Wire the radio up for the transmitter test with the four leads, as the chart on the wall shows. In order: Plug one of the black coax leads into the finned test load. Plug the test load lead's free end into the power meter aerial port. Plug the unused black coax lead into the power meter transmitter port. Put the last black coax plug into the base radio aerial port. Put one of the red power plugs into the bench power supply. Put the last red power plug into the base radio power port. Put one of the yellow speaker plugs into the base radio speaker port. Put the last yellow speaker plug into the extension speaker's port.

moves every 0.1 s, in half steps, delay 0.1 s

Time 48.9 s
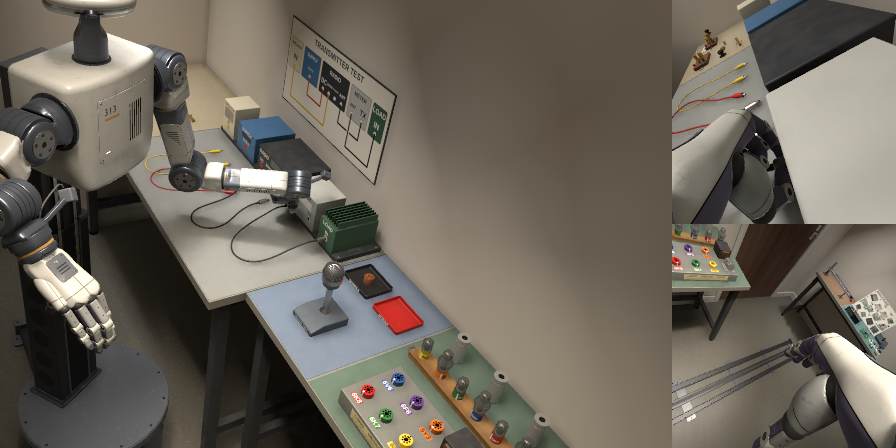C536 R427709448500600500590500457096t515488623i521606624m504606625r487607622l472604602e347716469 L517808689516597518552507415000t513463604i518441609m507454562r489457555l477458550e440766659

hold
L517498506
hold
L513498505t504487494i504520489
L504498503t501500500i500501500
L498500502t500502500i500498500
L496502500t500504499i500496499
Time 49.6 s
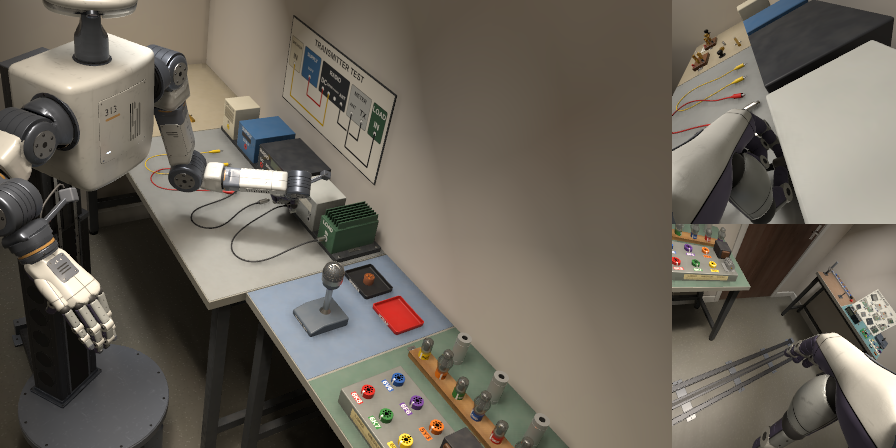C536 R427709448500600500590500457096t515488623i521606624m504606625r487607622l472604602e347716469 L517807689517597518552507415003t513465605i518439611m507454562r489457555l477458550e439766659

L492502497t501506500i499494498m500501503r500501502l500501501
L485500494498500502500t503507501m500502507r501503504l501501503
L481500492t504504502i500499499m500502507r500501504l501502506
L483502490t503500501m500501507r500502504l501500504
L489502491m500500505r500501506l501500502
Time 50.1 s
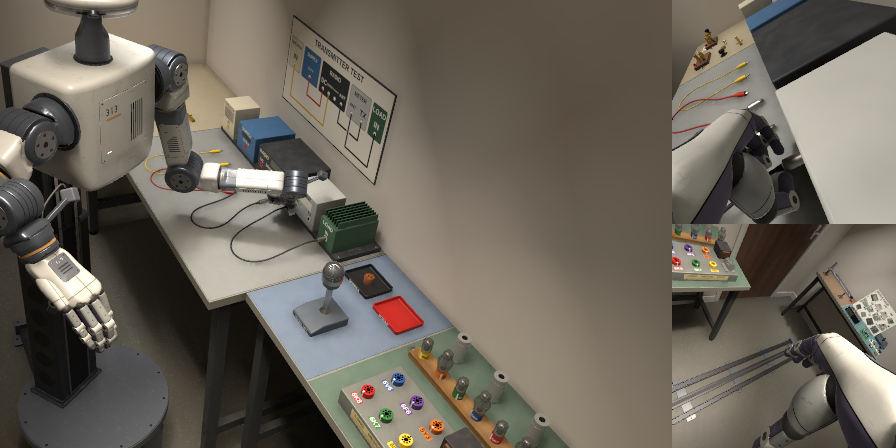C536 R428709448500600500590500457096t515488623i521606624m504606625r487607622l472604602e347716469 L513808688516597517552507415011t516472606i517435608m507457570r490459560l478460555e436767659

Ll500500502
L498500500t501499500m500499502r500499503
Lr500500502l500500502
hold
Lt500496500i501506499l501501502
hold
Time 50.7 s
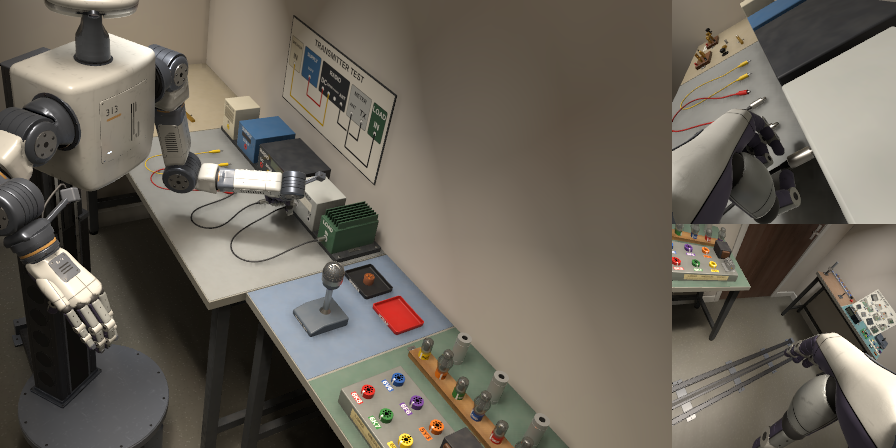C536 R428709448500600500590500457096t515488623i521606624m504606625r487607622l472604602e347716469 L512808687516597517552507415009t517470606i518435608m507456574r490460566l478460558e435767658

Li501505500
Lt500498500i500505500
Lt500498500i500505500
Lt500498500i500505500
Lt500497500i500505500
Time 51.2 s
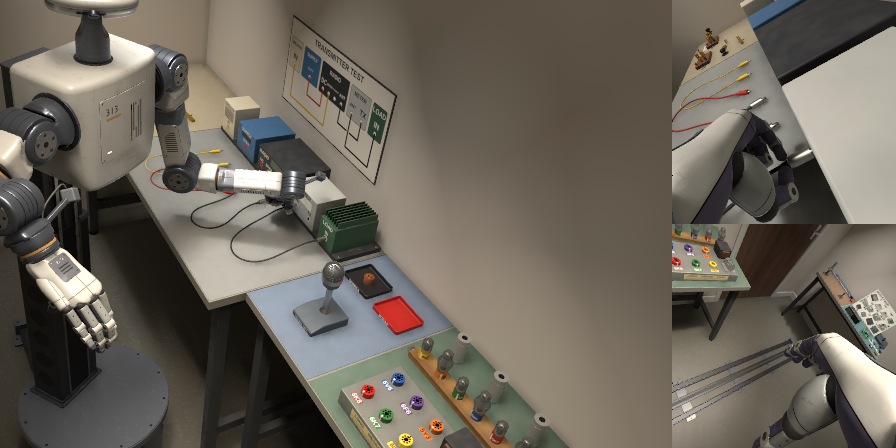C536 R428709448500600500590500457096t515488623i521606624m504606625r487607622l472604602e347716469 L512808687516597517552507415000t517465606i519445608m507456574r490460566l479461559e435767658

Lt500501500i500501500
Lt501490494i502510493m500500499r500500498l500500499
Lt503478485i505519483m500500497r500500497l501500497
Lt505472478i506525476r500500497
Lt505471477i506527475m500500497r500500497l501499497
